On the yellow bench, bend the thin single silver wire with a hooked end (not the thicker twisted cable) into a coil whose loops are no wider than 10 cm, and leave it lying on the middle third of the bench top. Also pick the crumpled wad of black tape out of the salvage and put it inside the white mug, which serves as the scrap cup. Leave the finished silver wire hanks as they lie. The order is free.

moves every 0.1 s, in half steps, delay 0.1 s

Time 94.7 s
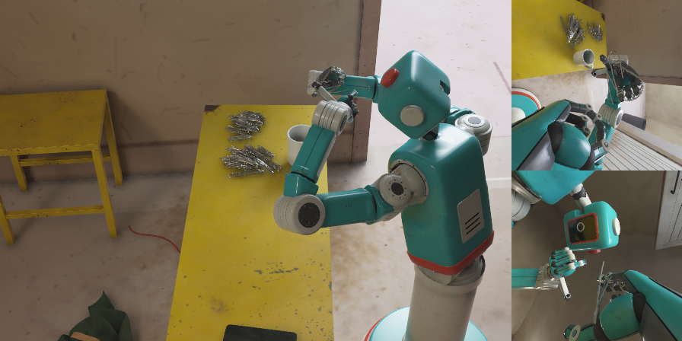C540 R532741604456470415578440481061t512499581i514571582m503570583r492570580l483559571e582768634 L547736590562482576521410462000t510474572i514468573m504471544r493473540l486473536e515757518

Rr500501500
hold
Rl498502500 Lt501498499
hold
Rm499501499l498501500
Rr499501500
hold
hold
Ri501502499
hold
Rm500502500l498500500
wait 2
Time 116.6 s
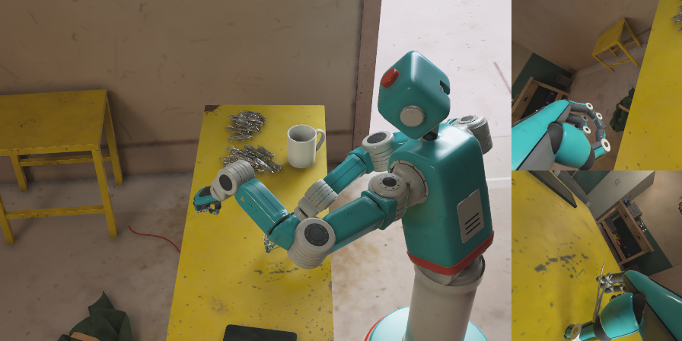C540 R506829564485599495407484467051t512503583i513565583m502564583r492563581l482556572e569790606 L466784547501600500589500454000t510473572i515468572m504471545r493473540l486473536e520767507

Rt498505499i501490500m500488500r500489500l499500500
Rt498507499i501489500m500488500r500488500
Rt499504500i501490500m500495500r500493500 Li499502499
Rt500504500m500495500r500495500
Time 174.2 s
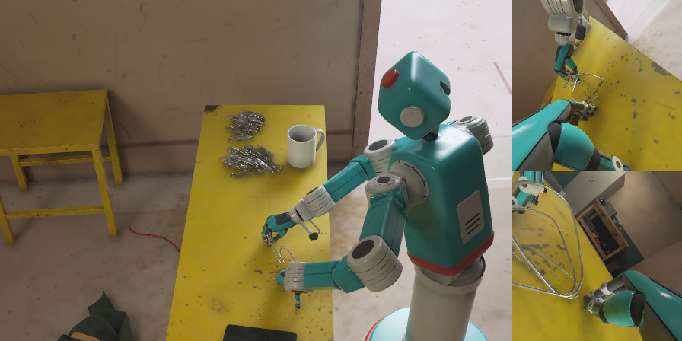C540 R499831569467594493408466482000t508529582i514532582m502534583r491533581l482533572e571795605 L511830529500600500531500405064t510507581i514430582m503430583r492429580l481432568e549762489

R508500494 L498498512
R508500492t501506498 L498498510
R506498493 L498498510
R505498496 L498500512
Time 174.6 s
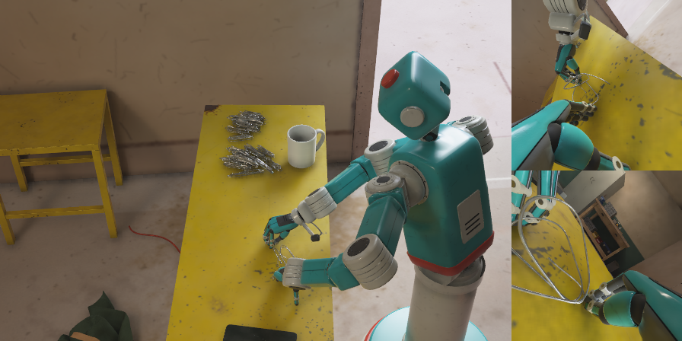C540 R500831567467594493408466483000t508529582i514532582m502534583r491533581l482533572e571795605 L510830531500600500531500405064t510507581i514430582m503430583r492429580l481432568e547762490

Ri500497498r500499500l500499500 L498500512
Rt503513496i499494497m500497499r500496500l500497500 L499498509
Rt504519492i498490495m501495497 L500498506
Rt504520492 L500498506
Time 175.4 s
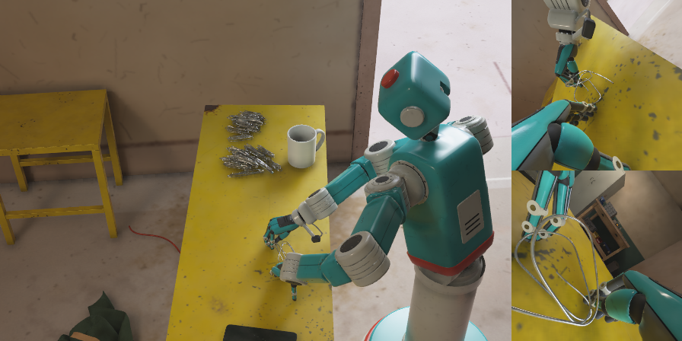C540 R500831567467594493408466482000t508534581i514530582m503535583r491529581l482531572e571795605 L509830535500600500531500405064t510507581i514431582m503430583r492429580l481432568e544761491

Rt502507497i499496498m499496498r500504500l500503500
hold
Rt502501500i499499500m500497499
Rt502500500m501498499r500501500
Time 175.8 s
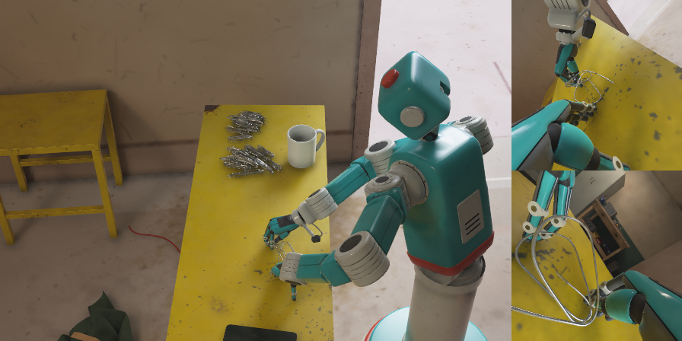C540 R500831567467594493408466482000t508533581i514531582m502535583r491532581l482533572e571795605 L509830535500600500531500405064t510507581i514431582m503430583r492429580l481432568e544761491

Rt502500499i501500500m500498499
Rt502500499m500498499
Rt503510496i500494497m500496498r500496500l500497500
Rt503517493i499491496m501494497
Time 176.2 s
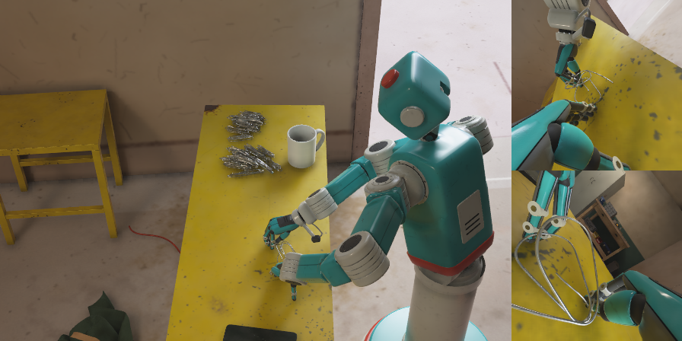C540 R500831567467594493408466482000t508531581i515530582m502535583r491532581l482533572e571795605 L509830535500600500531500405064t510507581i514431582m503430583r492429580l481432568e544761491

Rt504519492i498492496m501494497
hold
Ri500492496
hold
Rt503500500i501500500m500497499r500504500l500503500
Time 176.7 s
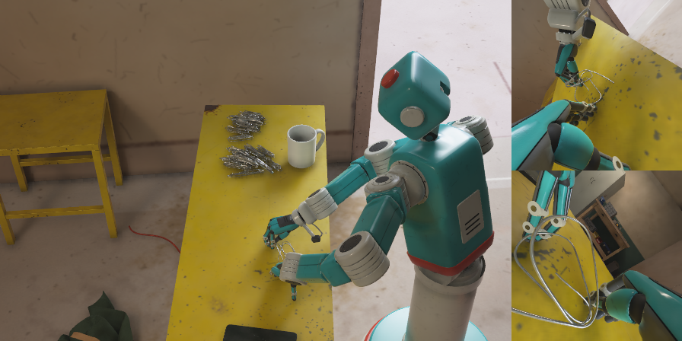C540 R500831567467594493408466482000t507534581i513529582m503536583r491528581l482531572e571795605 L509830535500600500531500405064t510507581i514431582m503430583r492429580l481432568e544761491

Rt502497501i501502500m500498499
hold
Rt501499500m500498499
Rt501501500i501500500
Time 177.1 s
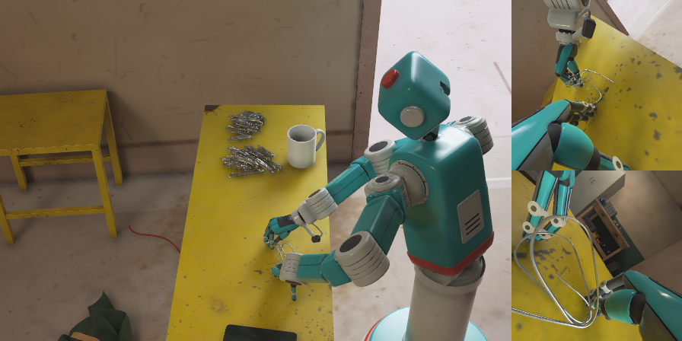C540 R500831567467594493408466482000t508533581i514531581m502536584r491532581l482533572e571795605 L509830535500600500531500405064t510507581i514431582m503430583r492429580l481432568e544761491

Rm500497499
Rt501503499i501499500
R500498504t501501499i501500500m500498499r500501500l500501500 L504498498
R491496510501502502500t501496501i500503501m500500499r500503500l499503500 L503498497
R491496515t500491501i500506501m500502499r500505500l500504500 L503498497501504502500
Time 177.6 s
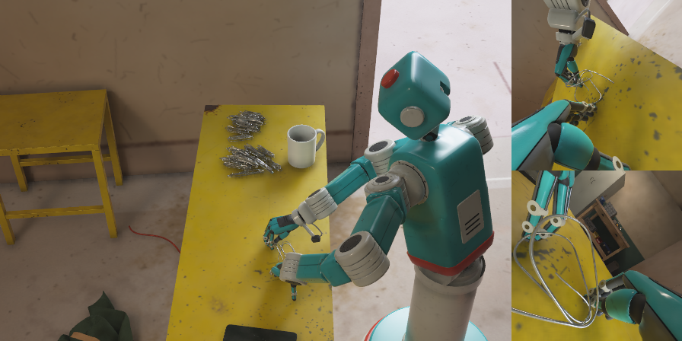C540 R500831567467594493408466482000t509534581i516530582m502536584r491532581l482534572e571795605 L509830535500600500531500405064t510507581i514431582m503430583r492429580l481432568e544761491

R496498517502504499500t500491501i500507501m500502500 L501498497501506502500
R505498517501506497500l500503500 L502498499500506500500
R513498516501508497500i500503500 L502498499500506500500
R521498513501508497500t501497500i499501500 L502498499500508500500
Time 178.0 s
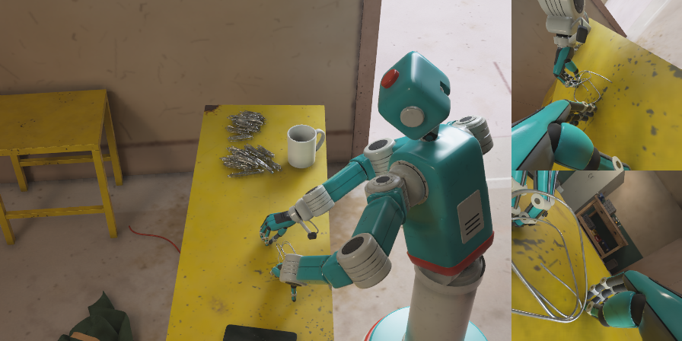C540 R499831570467594495407466485001t509526582i516537582m502538583r491537581l482538572e571794605 L509830534500600500528500404064t510507581i514431582m503430583r492429580l481432568e544762490

R524498510499510498500e505498517 L502500499498508501500
R519498503499508498500t502498500i498500500m501500499e498490512 L502500499498506501500
R512500497501506497500e494488502 L502498499501506502500
R508500492501504497500e494492496 L502498499501508502500
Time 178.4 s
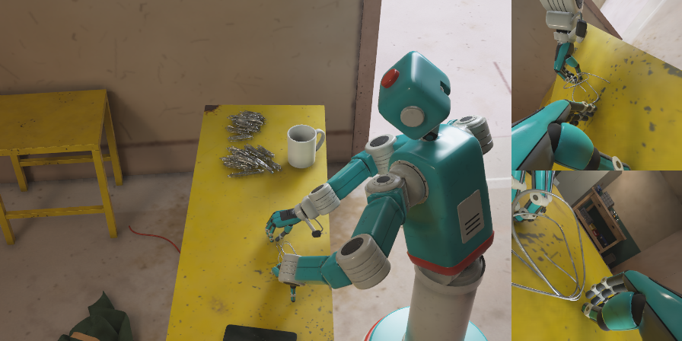C540 R502831573468595497406468491003t510524582i514538582m502538583r491537581l482539572e572794609 L509831534500600499523499403064t510507581i514431582m503430583r492429580l481432568e544763490

R506498493t500499501 L503498501500508500500
R504498494
L501498502500502500500
R503500497
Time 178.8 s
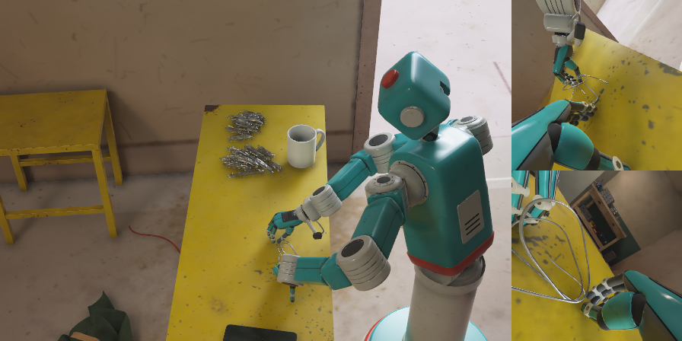C540 R503831571469595498405469492003t510525582i513538582m503538582r491537581l482539572e571793608 L509831534500600500518500402064t510507581i514431582m503430583r492429580l481432568e544764490

hold
hold
Rt501498501
L502500504
L500500506
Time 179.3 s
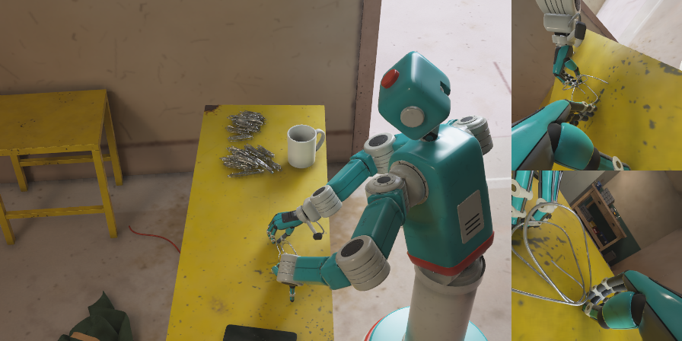C540 R503831571469595498405469492002t509525582i513538582m503538582r491537581l482539572e571793608 L509831534500600500518500402064t510507581i514431582m503430583r492429580l481432568e544764490

L499500509
L500498511
Rt502497500 L500498511
L500498511
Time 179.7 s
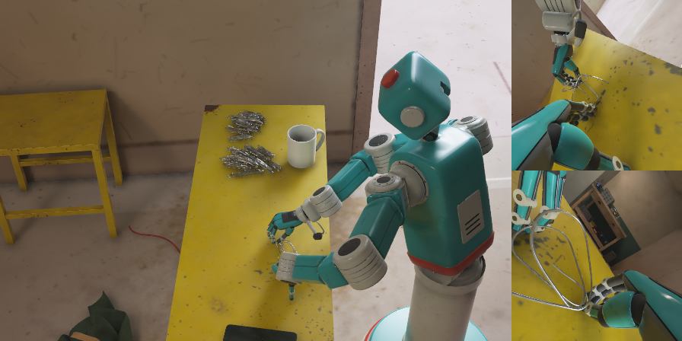C540 R503831571469595498405469492002t509525582i513538582m503538582r491537581l482539572e571793608 L509831536500600500518500402064t510507581i514431582m503431583r492429580l481432568e542764491

L500498511
Rt502497501 L501498508
Lm500498500
L502498504m500497499
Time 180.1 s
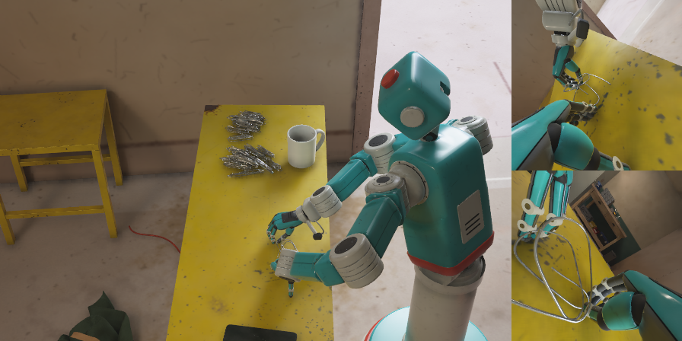C540 R503831571469595498405469492003t509525582i513538582m503538582r491537581l482539572e571793608 L509831538500600500518500402064t510507581i514431582m503432583r492429580l481432568e541763492

Rt503496501
Li501498499m500497499
hold
Lm500497499
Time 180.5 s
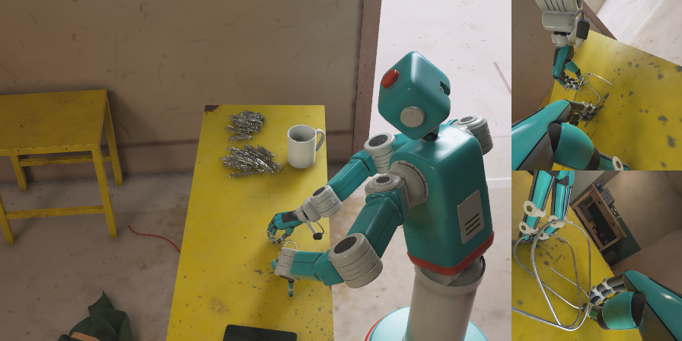C540 R503831571469595498405469492003t509525582i513538582m503538582r491537581l482539572e571793608 L509831538500600500518500402064t510507581i514432582m503431583r492429580l481432568e541763492

L502500504i500497499
L500500506
L499498509
L500498506i500497499
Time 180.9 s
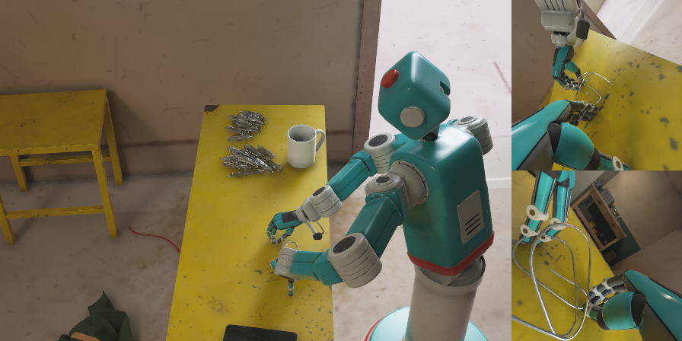C540 R503831571469595498405469492003t509525582i513538582m503538582r491537581l482539572e571793608 L508831539500600500518500402064t510507581i514432582m502429582r492429580l481432568e540763492

Rt504496502 L502500504i500496498m500499500
Li500497498
Li500497499m501500501
Rt504495501 Li499499500m501501501
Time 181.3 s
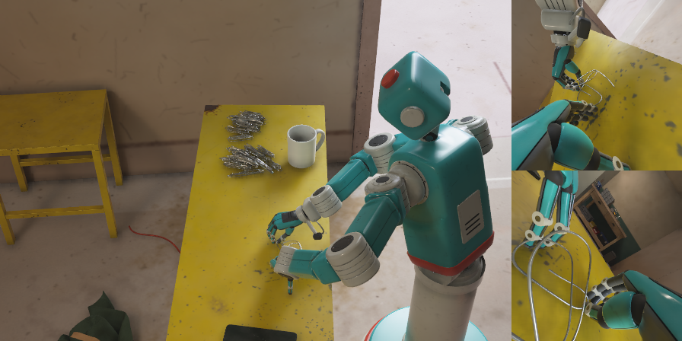C540 R503831571469595498405469492002t509525582i513538582m503538582r491537581l482539572e571793608 L508831540500600500518500402064t510507581i514433582m502428582r492429580l481432568e539763492

Li499500501
Li499501500m500502500
hold
Rt504495501 L502498499
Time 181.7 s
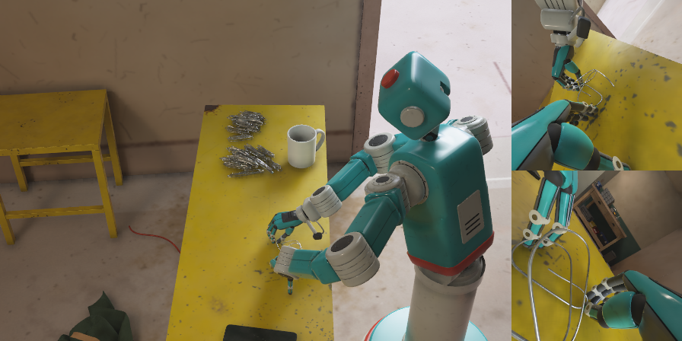C540 R503831571469595498405469492003t510525582i513538582m503538582r491537581l482539572e571793608 L508831540500600500518500402064t510507581i514435583m503430583r492429580l481432568e539763492

L503498497
L503496492
Rt504495501 L503496488i500499500
L503498488
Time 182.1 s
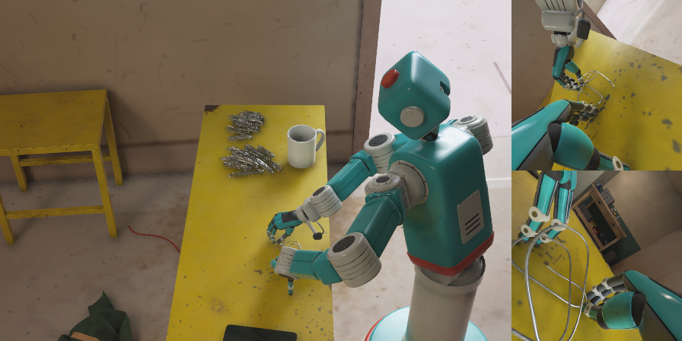C540 R503831571469595498405469492003t510525582i513538582m503538582r491537581l482539572e571793608 L509830539500600500518500402064t510507581i514435583m502430583r492429580l481432568e540763492

L503500488i500501500
L505498485
Rt501495501 L503498488i500498500
L503498492i500495500
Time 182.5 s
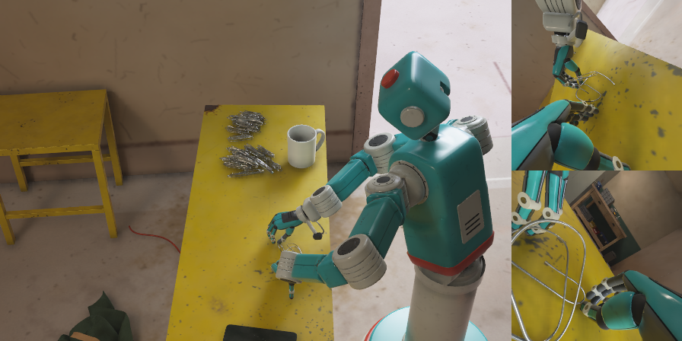C540 R503831571469595498405469492004t512524582i513538582m503538582r491537581l482539572e571793608 L509830536500600500518500402064t510507581i514436583m503430583r492429580l481432568e542763491

hold
Rt500495501 Li500498499
hold
Rt499496501
hold
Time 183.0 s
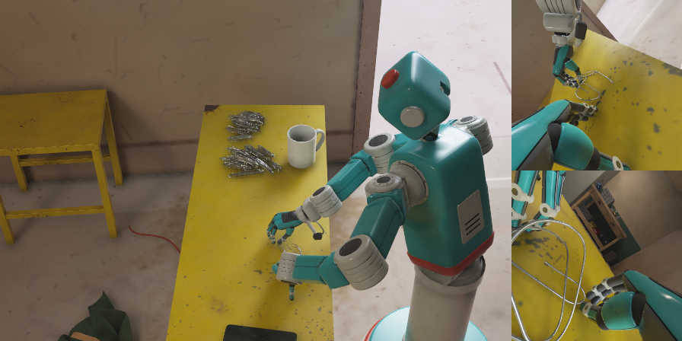C540 R503831571469595498405469492004t512524582i513538582m503538582r491537581l482539572e571793608 L509830535500600500518500402064t510507581i513433583m503430583r492429580l481432568e543764491

R503494501 L501498497
R503484503t498496501 L499496492
R502474506t498499501e500496506 L499492487
R502466506496498502500t499503500e504498509 L497488484
R508468503490494502500t500504499 L496486480
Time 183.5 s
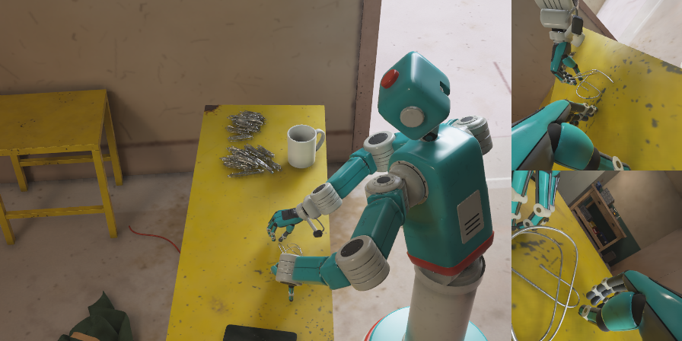C540 R503828571469595498405469492007t510520583i513538582m503538582r491537581l482539572e571792609 L509830534500600500518500402064t510507581i513433583m503430583r492429580l481432568e544764490

R514474498480488504500 L492484477
R517482495474484505500 L492484475
R519486494469480504500 L495484478
R519486494467480505500 L497486482
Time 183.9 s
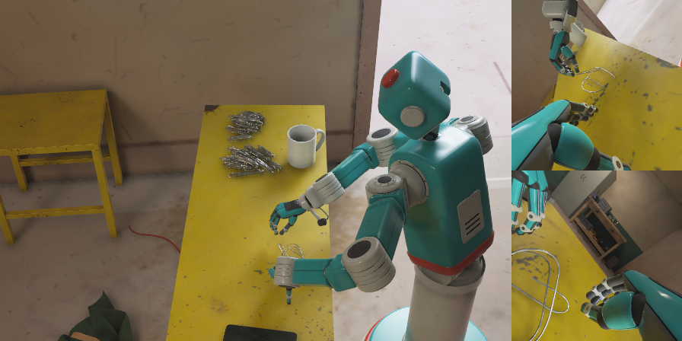C540 R505822570468593480407466489003t510524582i513538582m503538582r491537581l482539572e574793616 L507827529500600500518500402064t510507581i514433583m503430583r492429580l481432568e548764489

R519486494467480505500 L496490486
R522486491472482505500 L498494490
R524488485474484505500
R528494475481488501500e516524502
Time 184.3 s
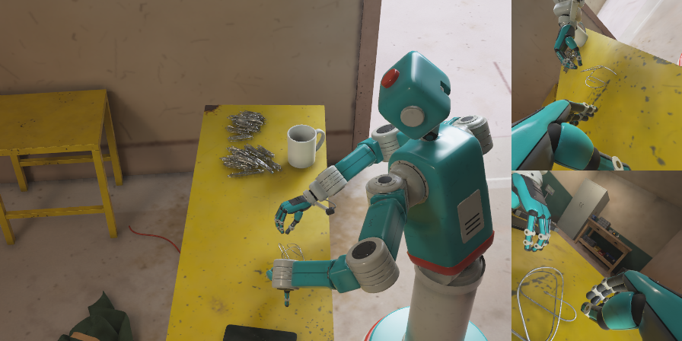C540 R509820569469586459410460484003t510524582i513538582m503538582r491537581l482539572e577794620 L506825526500600500518500402064t510507581i514432583m503430583r492429580l481432568e549764489

R536500461
R528502453498498501500 L502498499
R511506450
R493508457
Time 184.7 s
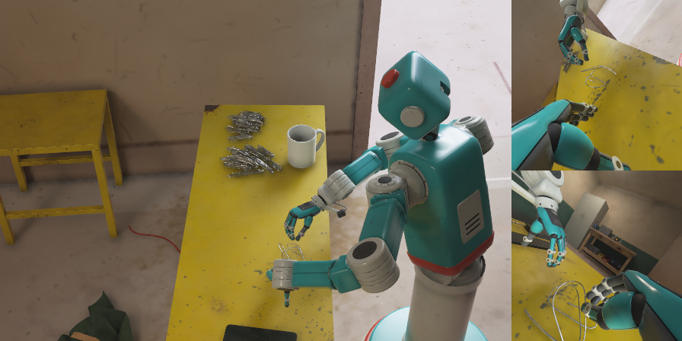C540 R514819561471582450411458483003t510524582i513538582m503538582r491537581l482539572e580800618 L506825526500600500518500402064t510507581i514432583m503430583r492429580l481432568e549764489

R482506473
R478504483
R477502486
R479502487
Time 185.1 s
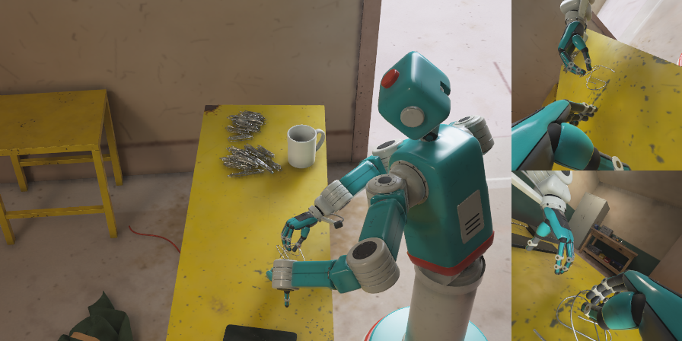C540 R511821555471582450411458483003t510524582i513538582m503538582r491537581l482539572e577801612 L506825526500600500518500402064t510507581i514432583m503430583r492429580l481432568e549764489

R480502489
R485502491
R489502494
R497494497
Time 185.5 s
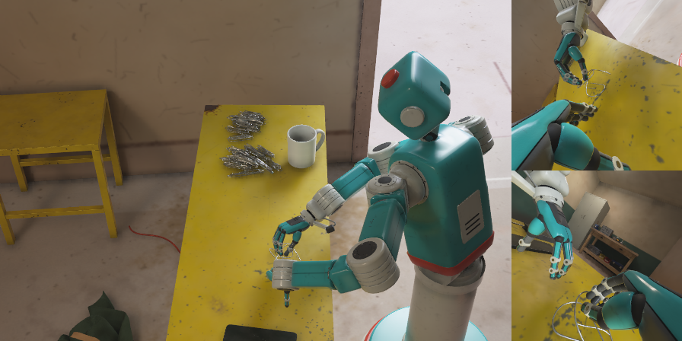C540 R507822552471582450411458483003t510524582i513538582m503538582r491537581l482539572e574798607 L506825526500600500518500402064t510507581i514432583m503430583r492429580l481432568e549764489

R504482498
R511478500500504496500
R513480499503512488500
R514486498505516481500
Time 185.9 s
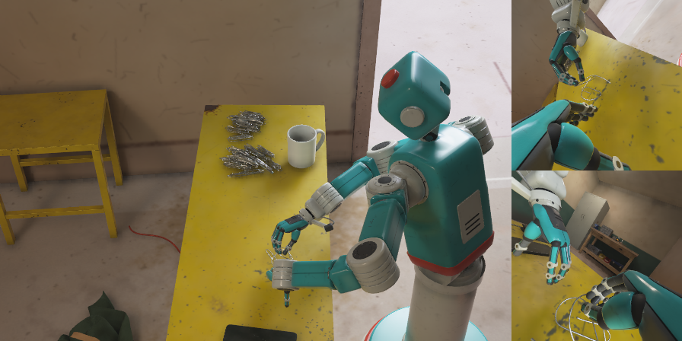C540 R507819552472583451410460485003t510524582i513538582m503538582r491537581l482539572e573797607 L506825526500600500518500402064t510507581i514432583m503430583r492429580l481432568e549764489

R516490496505520476500
R514492496506520478500e488484492
R512494497506516482500e485476495
R508496499503510488500e488478498
